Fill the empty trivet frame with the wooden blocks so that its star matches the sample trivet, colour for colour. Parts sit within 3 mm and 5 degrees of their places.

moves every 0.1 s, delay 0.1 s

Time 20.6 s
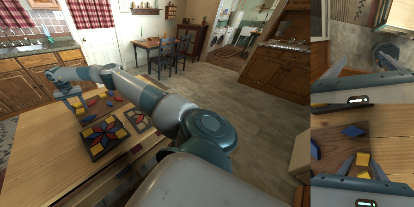C541 R368630383500600500412500453065e451556364 L371575182500600500552500585128e407512105 E441541

hold
R501500500500500501475
R501499500
hold
hold
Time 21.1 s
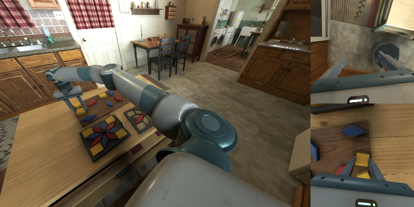C541 R368631383500600500412500453050e451557364 L371575182500600500552500585128e407512105 E441541

R502498500
R502491500
R503483500
R505472499
R509464498
R517460496
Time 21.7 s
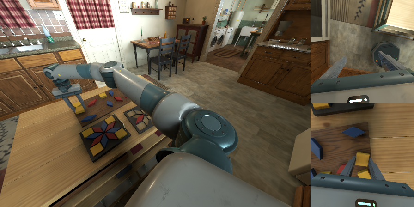C541 R369626383499600500412500453050e452554365 L371575182500600500552500585128e407512105 E441541

R526461493499499499500
R538464490499498499500
R549470487
R559477485499497500500e555482535
R566485483499497500500
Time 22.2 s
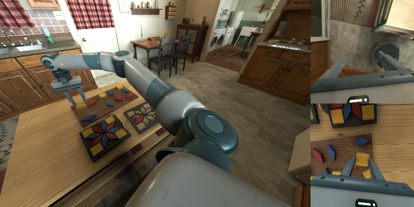C541 R380612380500600500412500452050e464546374 L371575182500600500552500585128e407512105 E441541

R570492481499496499500
R572496480
R573499480499497499500
R573499481499497499500
R573500480499496499500
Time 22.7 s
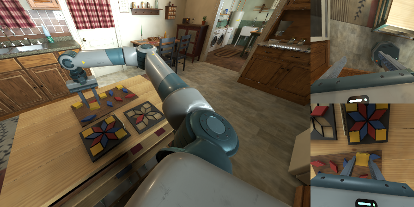C541 R407609373499600501415500448050e489542386 L371575182500600500552500585128e406512105 E441541

R573500480
R573500480499497499500e558501511
R572500480499497499500
R572500480499496499500
R572501480499496499500
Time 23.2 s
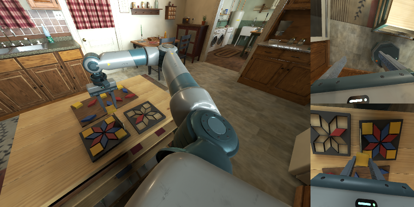C541 R434609365499600501417500444050e513543392 L371575182500600500552500585128e406512105 E441541

R572504480
R571508481499497499500
R567514482499497499500e556512496
R562520483499497499500e552514494
R553525485e545513493
